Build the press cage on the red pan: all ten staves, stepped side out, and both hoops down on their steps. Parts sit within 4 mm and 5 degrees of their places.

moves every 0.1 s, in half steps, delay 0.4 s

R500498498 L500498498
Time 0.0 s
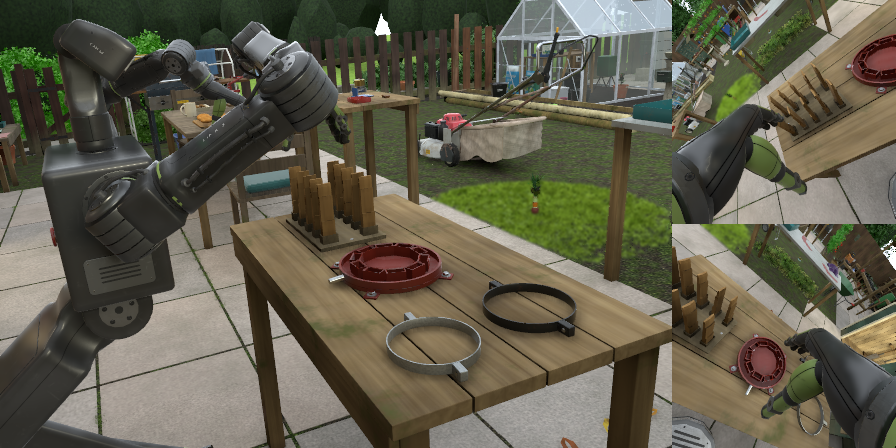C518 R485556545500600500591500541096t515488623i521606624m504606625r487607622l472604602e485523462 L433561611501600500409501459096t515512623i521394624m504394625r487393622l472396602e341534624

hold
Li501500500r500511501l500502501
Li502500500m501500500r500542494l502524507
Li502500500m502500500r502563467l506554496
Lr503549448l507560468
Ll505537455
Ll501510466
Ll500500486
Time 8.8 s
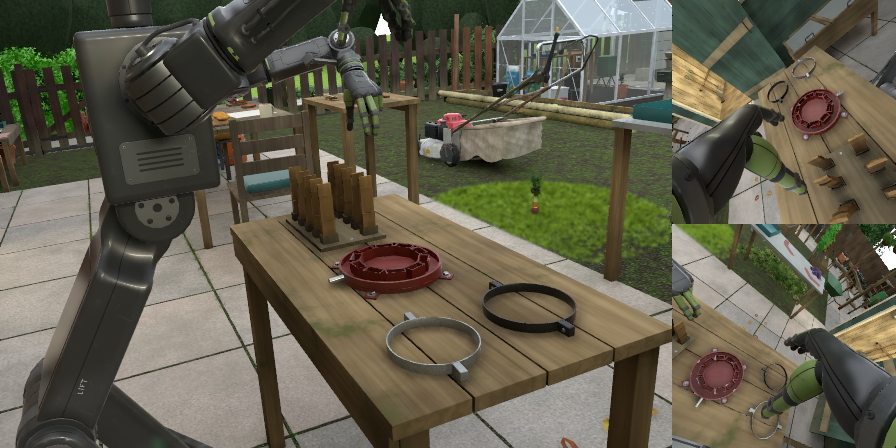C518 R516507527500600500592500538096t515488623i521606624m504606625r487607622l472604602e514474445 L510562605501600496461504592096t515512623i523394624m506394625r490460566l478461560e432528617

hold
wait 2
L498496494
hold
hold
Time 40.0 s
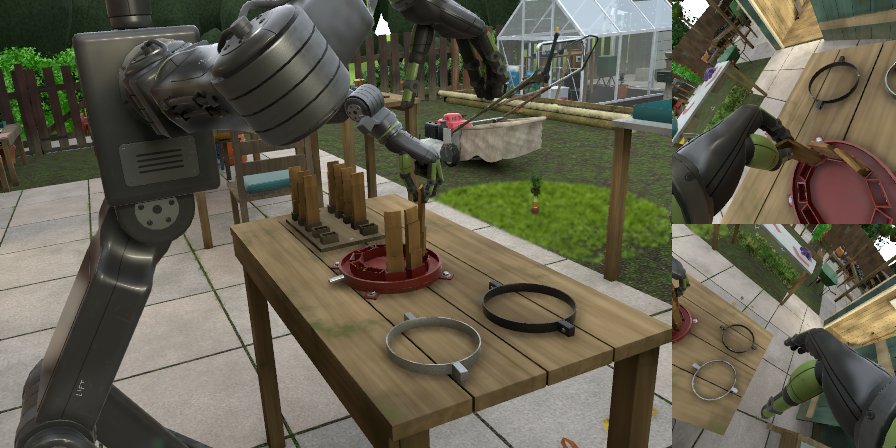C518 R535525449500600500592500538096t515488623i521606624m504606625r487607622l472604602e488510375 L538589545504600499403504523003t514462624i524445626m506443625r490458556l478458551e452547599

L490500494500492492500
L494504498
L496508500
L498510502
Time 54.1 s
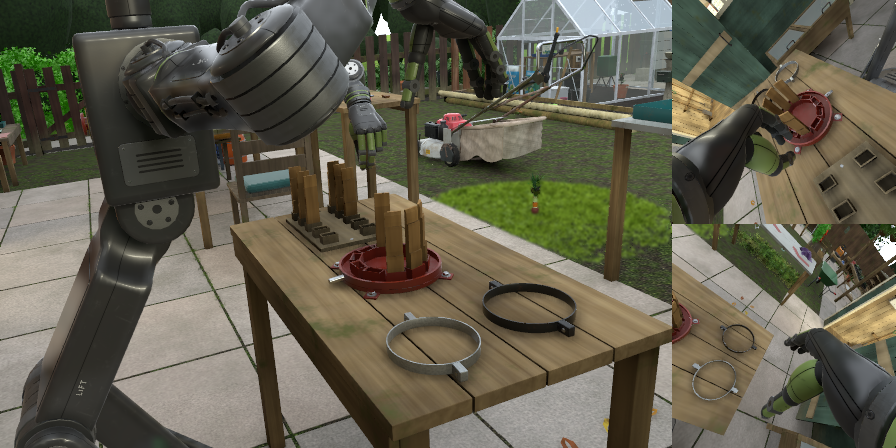C518 R535525449500600500592500538096t515488623i521606624m504606625r487607622l472604602e487510375 L509580597503600496473505596017t515469624i524437626m507437625r490460566l478461560e431536615

L475520584502492500500
L481538564502494502500
L490552530
L498556506e516514488
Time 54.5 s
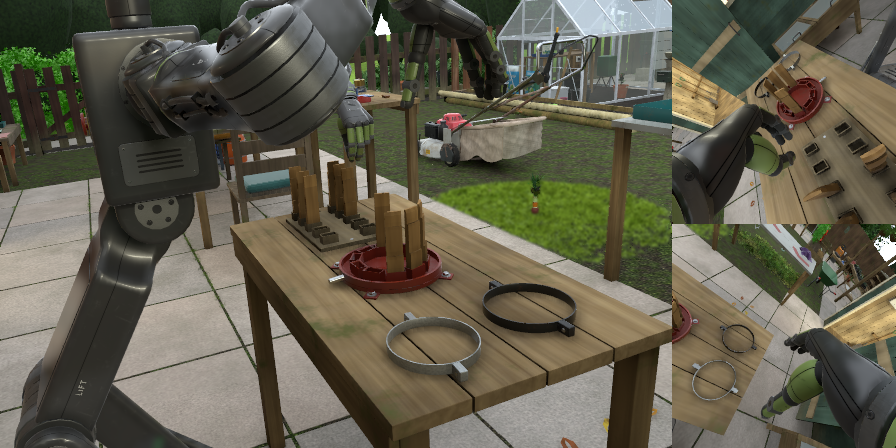C518 R535525449500600500592500538096t515488623i521606624m504606625r487607622l472604602e487510375 L503580620502600495464505593017t515469624i524437626m507437625r490460566l478461560e430534616

L500546498e510510490
L498526498
L498510498
hold
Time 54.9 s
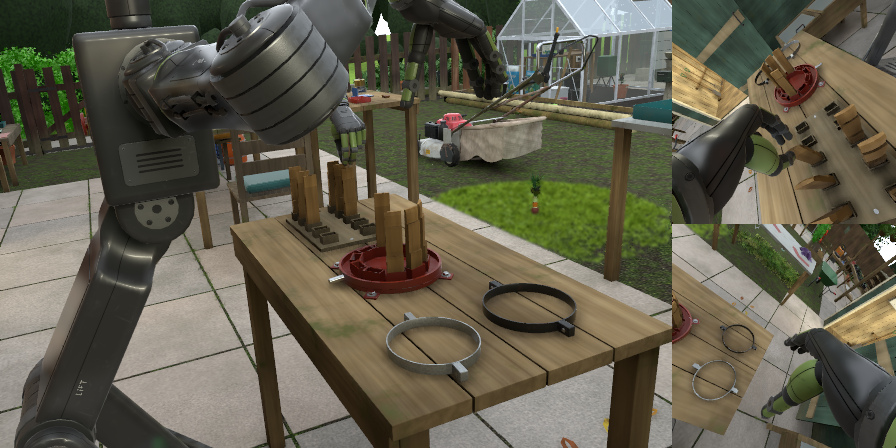C518 R535525449500600500592500538096t515488623i521606624m504606625r487607622l472604602e487510375 L499590631501600496461504592017t515469624i524437626m507437625r490460566l478461560e434536614

hold
hold
hold
L500498498
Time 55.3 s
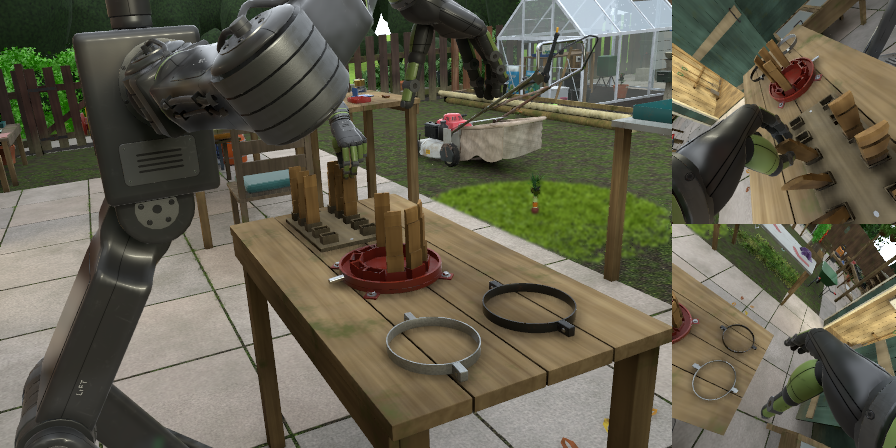C518 R535525449500600500592500538096t515488623i521606624m504606625r487607622l472604602e487510375 L499596632501600496461504592017t515469624i524437626m507437625r490460566l478461560e435537613

L500498496
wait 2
Lt500498500i500505499m500503500
Lt500497500i500506499m500504500
Lt500497500i500505500m500505500
Lt500497500i500504500m500505500
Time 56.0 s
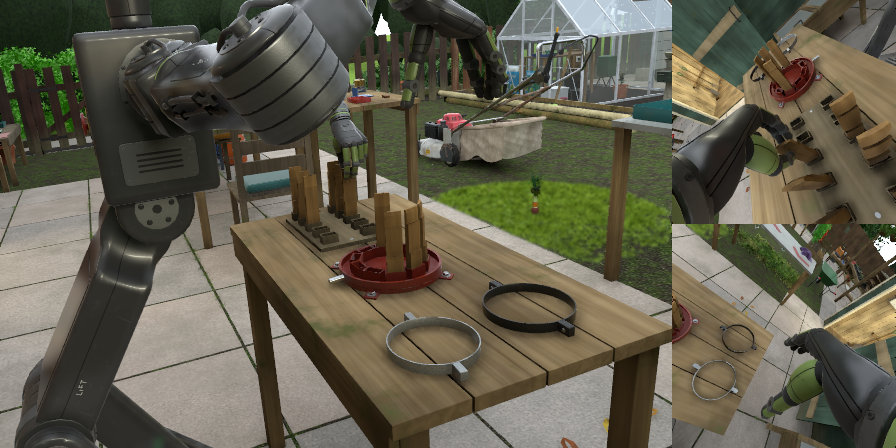C518 R535525449500600500592500538096t515488623i521606624m504606625r487607622l472604602e487510375 L500596631501600496461504592017t515469624i524437626m507437625r490460566l478461560e435537613

Lt500497500i500504500m500505500
Lt500497500i500505500m500505500
Lt500501500i500505500m500503500
Lt500496499i499501499m499501499
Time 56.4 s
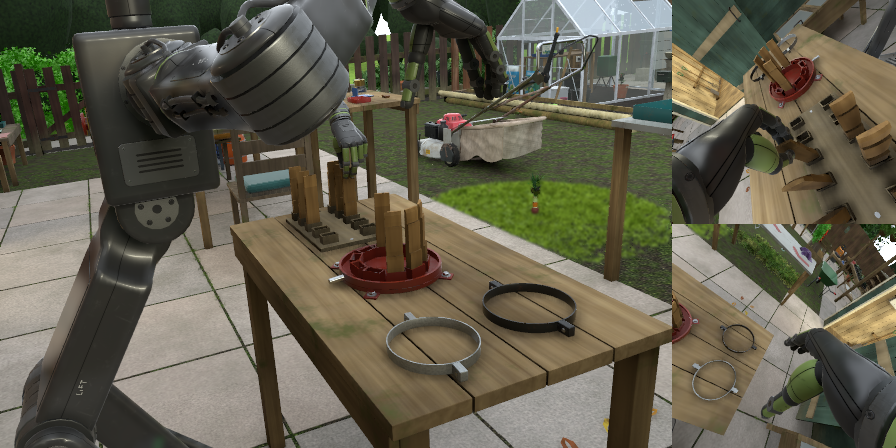C518 R535525449500600500592500538096t515488623i521606624m504606625r487607622l472604602e487510375 L500596631501600496461504592008t515465624i524443625m507443625r490460566l478461560e435537613

Lt501490497i499502498m499502498r500500497l501500498
Lt502485495i499503498m499504497
L498496498t501488496i499505498r500500497l501499497
L498486498i498506498m500506498r500500497
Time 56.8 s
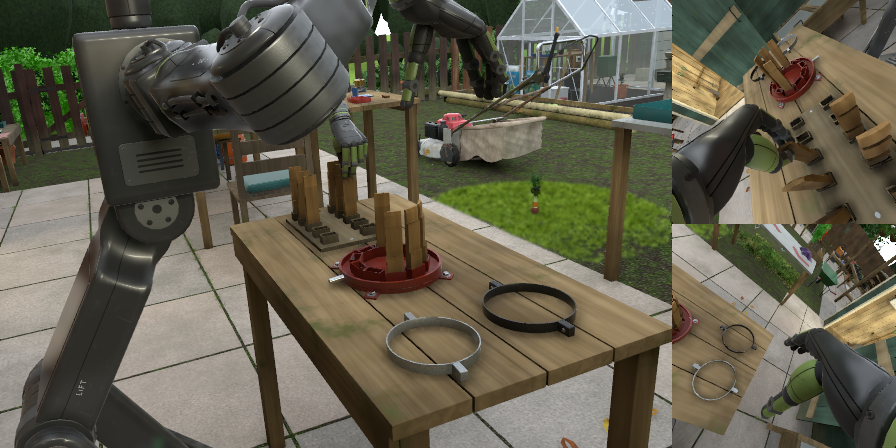C518 R535525449500600500592500538096t515488623i521606624m504606625r487607622l472604602e487510375 L500596631501600496461504592005t515467625i524447626m507446626r490460566l478461560e435537613

L496472498500500498500l501500498
L496456498r500500497l500500498
L498444494l500500498
L499452468498508498500r500500497l500500498
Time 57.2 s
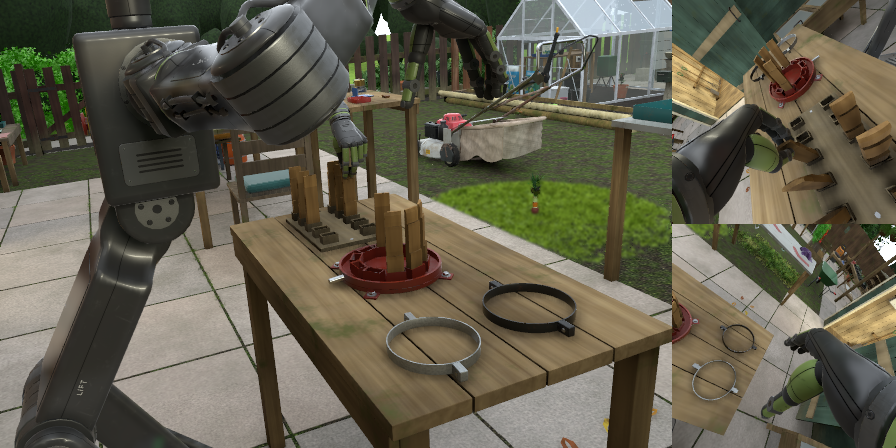C518 R535525449500600500592500538096t515488623i521606624m504606625r487607622l472604602e487510375 L500595631501600496461504592003t515463624i524445625m506445625r490459562l479460557e435537614

L501472436498520500500
L501490414500526500500r499499498l500499498
L502496402500530500500
L502500398500532500500e504506496
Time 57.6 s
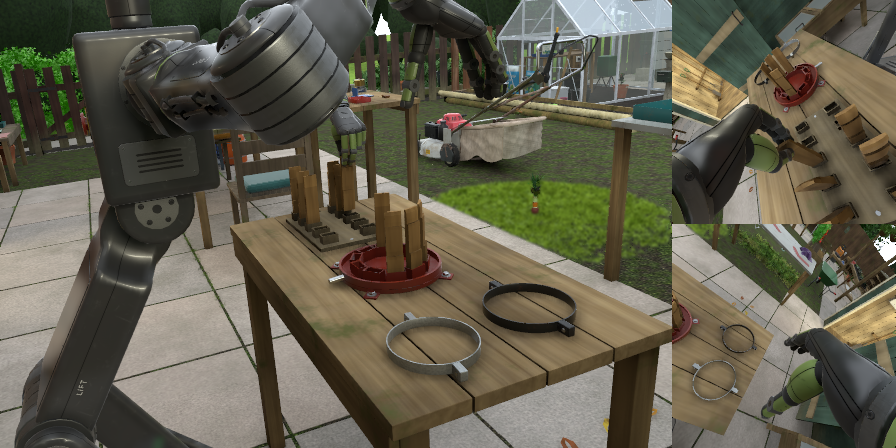C518 R535525449500600500592500538096t515488623i521606624m504606625r487607622l472604602e487510375 L500585628503600496463505593003t515463624i523445625m506446625r491460559l479460554e431534616

L504500396500532500500r500499499l500499499
L504498398500532500500
L502500398500530500500
L502500398500530500500r500499499
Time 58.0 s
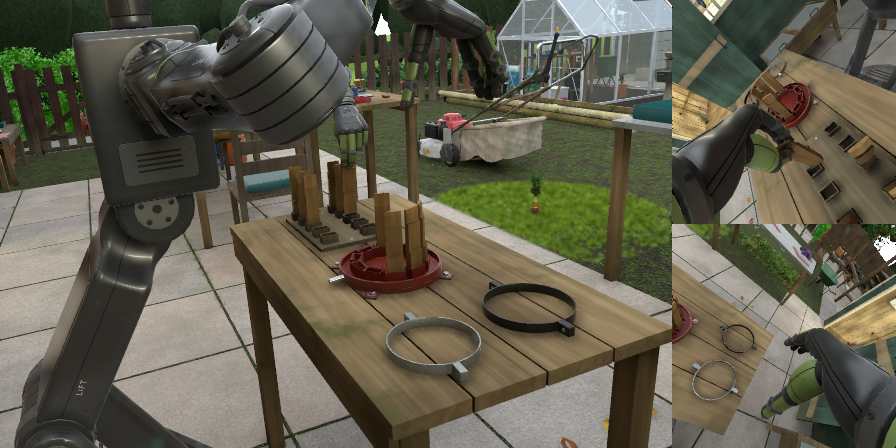C518 R535525449500600500592500538096t515488623i521606624m504606625r487607622l472604602e487510375 L501584608501600496485504599003t515463624i523445625m506446625r490459557l479459552e429536616

L502500398498532500500
L502500398498532500500e546508475
L504500400500530500500e550506471
L504498400500530500500e553508465
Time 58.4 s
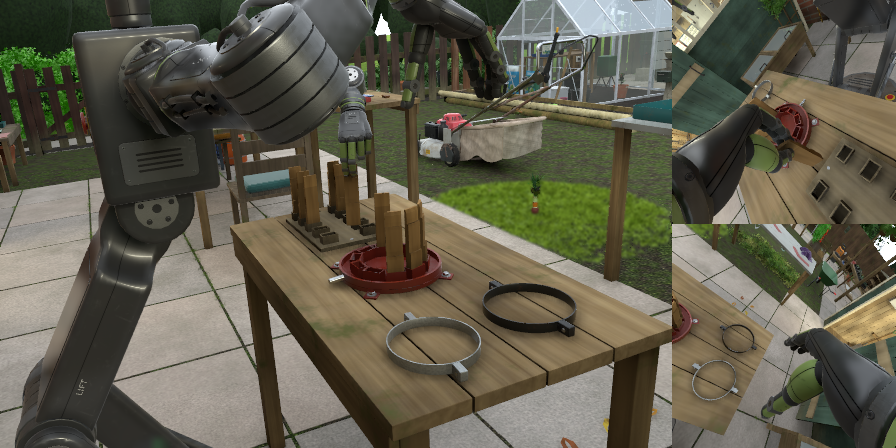C518 R535525449500600500592500538096t515488623i521606624m504606625r487607622l472604602e487510375 L502584585500600496509504600003t515463624i523445625m506446625r490458556l478458551e435539613

L502498400500532500500e555508459
L504498404500530500500e557510453
L507500410500526500500e555508451
L511504426498518500500e545504455
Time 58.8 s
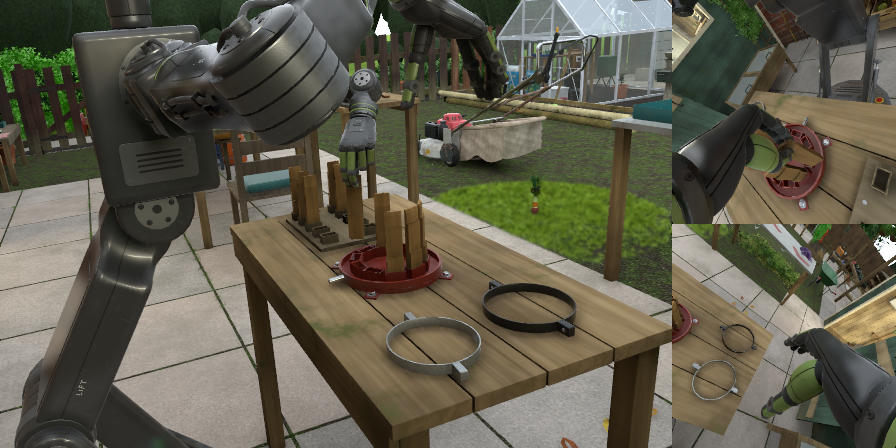C518 R535525449500600500592500538096t515488623i521606624m504606625r487607622l472604602e487510375 L504585562499600496532504595003t515463624i523445625m506446625r490458556l478458551e445541607

L515506442498510498500
L517508458
L515508468
L512504478500500500500
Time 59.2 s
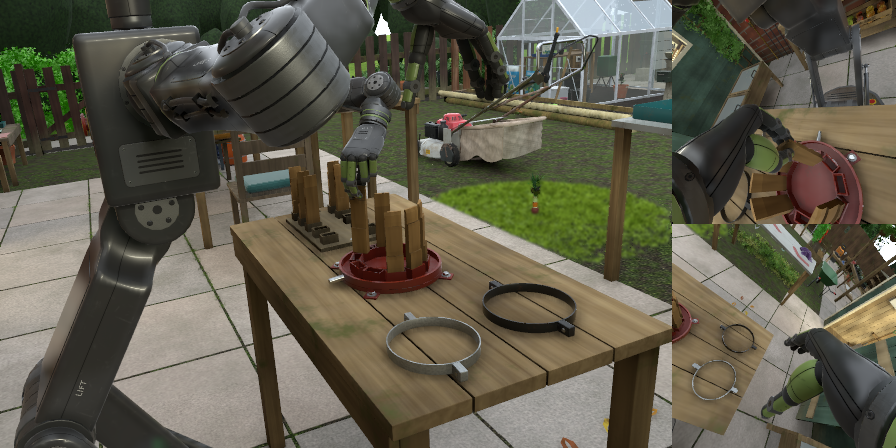C518 R535525448500600500592500538096t515488623i521606624m504606625r487607622l472604602e487510375 L506585542498600496550504586003t515463624i523445625m506446625r490458556l478458551e457542596

L506502488
L502500496
hold
Lt500490497m499506497
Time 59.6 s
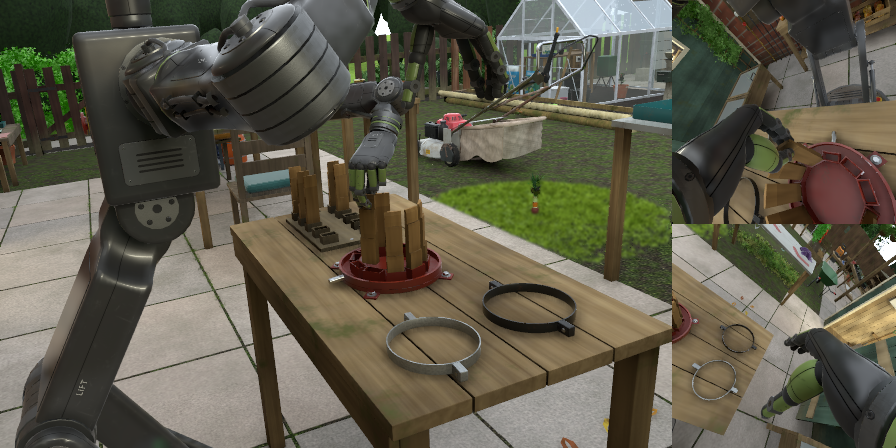C518 R535526449500600500592500538096t515488623i521606624m504606625r487607622l472604602e487510375 L510587534498600496552504585003t515463624i523445625m506446625r490458556l478458551e462543590

hold
hold
hold
hold
